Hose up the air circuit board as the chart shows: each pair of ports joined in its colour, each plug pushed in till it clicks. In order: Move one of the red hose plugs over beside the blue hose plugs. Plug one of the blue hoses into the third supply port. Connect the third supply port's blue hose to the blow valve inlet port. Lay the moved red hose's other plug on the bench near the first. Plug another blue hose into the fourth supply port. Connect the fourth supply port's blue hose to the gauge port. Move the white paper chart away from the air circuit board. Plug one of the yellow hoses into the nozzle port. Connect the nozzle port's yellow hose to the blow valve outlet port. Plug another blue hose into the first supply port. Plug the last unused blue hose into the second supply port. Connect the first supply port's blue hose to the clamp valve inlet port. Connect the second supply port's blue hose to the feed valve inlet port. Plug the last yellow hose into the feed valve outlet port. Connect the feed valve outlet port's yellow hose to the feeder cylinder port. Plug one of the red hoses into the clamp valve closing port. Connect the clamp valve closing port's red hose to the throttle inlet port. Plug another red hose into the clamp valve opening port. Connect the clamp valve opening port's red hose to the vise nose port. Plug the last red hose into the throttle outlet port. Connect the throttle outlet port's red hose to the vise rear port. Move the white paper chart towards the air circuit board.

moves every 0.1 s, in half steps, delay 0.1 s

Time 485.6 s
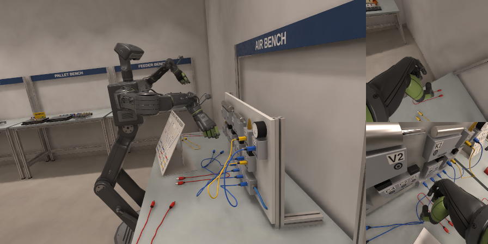C515 R525589515517594530555517418016t517525607i517569608m507543574r490540566l479539559e461531458 L510534695558572462481466408014t517473606i518433608m506457574r491459566l478461560e417532716

R452484570506466499500
R460486554503470497500
R470492537501476496500
R482496519501484498500
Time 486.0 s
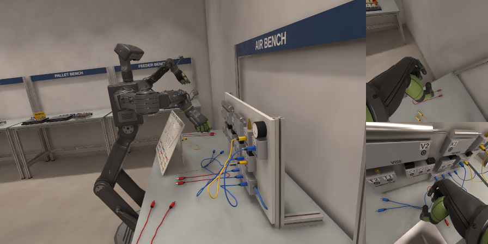C515 R516587527511593535572517433016t517525607i517569608m507543574r490540566l479539559e461531458 L510534695558572462481466408014t517473606i518433608m506457574r491459566l478461560e418532716

hold
R496498501500498500500
hold
hold
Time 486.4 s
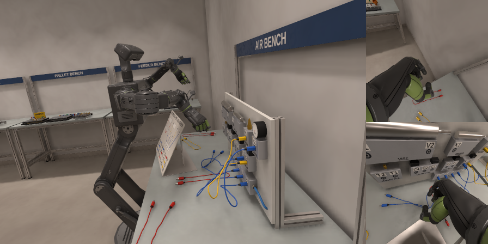C515 R515587529510593536575517435016t517525607i517569608m507543574r490540566l479539559e461531458 L510534695558572462481466408014t517473606i518433608m506457574r491459566l478461560e417532716

R500500498 B500497503
B501487510
B502473520
B504459530
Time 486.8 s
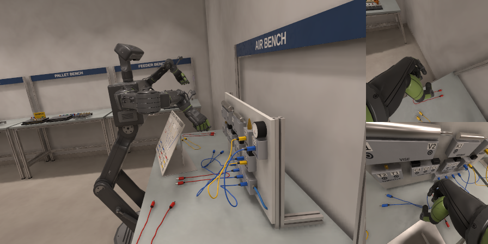C515 R517586529510593535576516437016t517525607i517569608m507543574r490540566l479539559e463531456 L508535695559571462483466408014t517473606i518433608m506457574r491459566l478461560e416532714

B505450536
B505445540
R500498498 B505445540
B505450538
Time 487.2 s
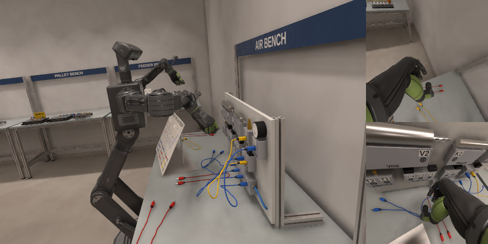C515 R526587515505593537583517447016t517525607i517569608m507543574r490540566l479539559e482531438 L497534678563572471494467406014t517473606i518433608m506457574r491459566l478461560e403532688

B504459531
B502471522
B501485511
hold
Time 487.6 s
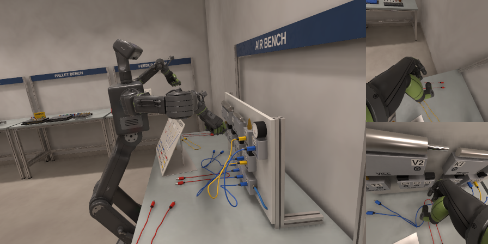C515 R533587510502593537587517453016t517525607i517569608m507543574r490540566l479539559e494531431 L492534671565572475501467406014t517473606i518433608m506457574r491459566l478461560e396533673

hold
hold
hold
hold
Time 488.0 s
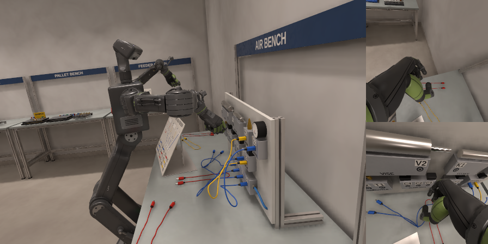C515 R532586512502593537586516453016t517525607i517569608m507543574r490540566l479539559e494531431 L491535673565572475501466406014t517473606i518433608m506457574r491459566l478461560e397532674

hold
hold
hold
R496498502
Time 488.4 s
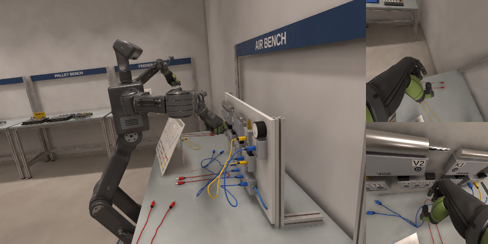C515 R532587511502593537586517453016t517525607i517569608m507543574r490540566l479539559e494531431 L491534672565572475501466406014t517473606i518433608m506457574r491459566l478461560e397532674

R489504516500496506500
R481512533500492512500
R478526555501490518500
R479538573503488520500
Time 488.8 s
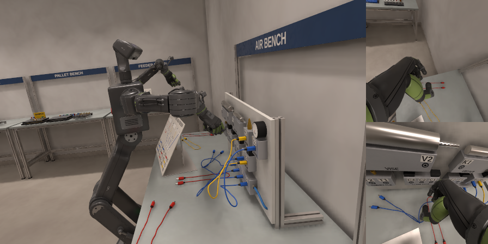C515 R529590518493593537587524457016t517525607i517569608m507543574r490540566l479539559e499532436 L491534672565572475501466406014t517473606i518433608m506457574r491459566l478461560e397532674

R481548581503488518500
R487554581501488514500e553518576
R493556578500484508500
R499556578500482502500
